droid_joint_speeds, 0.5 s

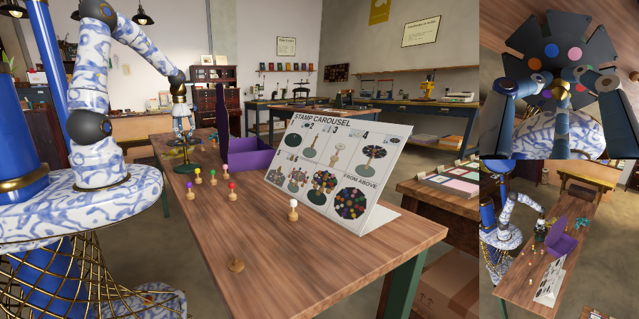R joints -73 16 -25 114 9 52 118, 309 309 984, 0 0 -100, 26 -96 0, 20, tips 0 -17 146, 18 1 145, -13 14 145. Torso joints 532. Base. Camera 350 -720 1191, 20 93 -32, 97 -22 -4

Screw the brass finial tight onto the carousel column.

[0.00, 0.00, 0.00, 0.00, 0.00, 0.00, 0.00, 0.81, 0.000, -0.015, 0.003, 0.017, 0.002, 0.003, -0.009, 0.014, 0.003, 0.000, 0.000, 0.000, 0.000]
